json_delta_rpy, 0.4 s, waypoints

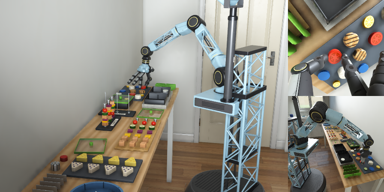R 806 -3 939, 3 15 -99, 17 97 16, 40, tips 0 -36 174, 30 126 155, 0 28 192, -30 126 155. Base. Camera -1099 2315 1688, 61 -75 -27, -77 -63 0

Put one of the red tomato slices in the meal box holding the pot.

{"arm": {"position": {"x": -2.4, "y": 1.1, "z": 23.5}, "rotation": {"roll": 0.5, "pitch": 0.0, "yaw": -0.5}, "grip": 0.16, "thumb": {"thumb_x": 0.0, "thumb_y": 4.7, "thumb_z": -1.1}, "index": {"index_x": 0.0, "index_y": -0.3, "index_z": 0.0}, "middle": {"middle_x": 0.0, "middle_y": -5.3, "middle_z": -0.3}, "ring": {"ring_x": 0.0, "ring_y": -0.3, "ring_z": 0.0}}, "base": {"forward": 0.4, "left": 0.0, "turn_left": 0.0}}
